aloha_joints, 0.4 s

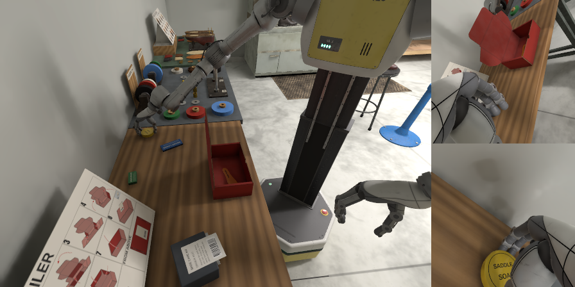R joints -2 53 -16 64 25 -30 58, 452 -754 24, 4 2 -100, 70 -71 1, 61, tips 12 12 134, 25 88 135, 6 90 135, -11 84 131. L joints 12 37 -15 126 63 -83 -48, 519 217 243, 26 1 -97, -6 100 0, 59, tips 12 -13 134, 25 -88 135, 7 -88 136, -12 -89 131. Torso joints 925. Base. Camera 925 111 715, -59 -48 -65, -62 79 -2
[0.215, 0.647, -0.255, 2.197, 1.105, -1.454, -0.838, 0.57, 0.012, -0.013, 0.134, 0.025, -0.088, 0.135, 0.007, -0.088, 0.136, -0.012, -0.089, 0.131, -0.041, 0.925, -0.288, 1.112, 0.441, -0.527, 1.021, 0.59, 0.012, 0.012, 0.134, 0.025, 0.088, 0.135, 0.006, 0.090, 0.135, -0.011, 0.084, 0.131, 0.925, 0.000, 0.000, 0.000]

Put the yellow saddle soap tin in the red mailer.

[0.217, 0.648, -0.253, 2.198, 1.108, -1.455, -0.836, 0.57, 0.012, -0.013, 0.134, 0.025, -0.089, 0.135, 0.007, -0.088, 0.136, -0.012, -0.089, 0.131, -0.154, 1.090, -0.226, 1.392, 0.512, -0.680, 1.098, 0.45, 0.013, 0.031, 0.132, 0.024, 0.078, 0.134, 0.007, 0.083, 0.134, -0.011, 0.081, 0.131, 0.924, 0.000, 0.000, 0.000]
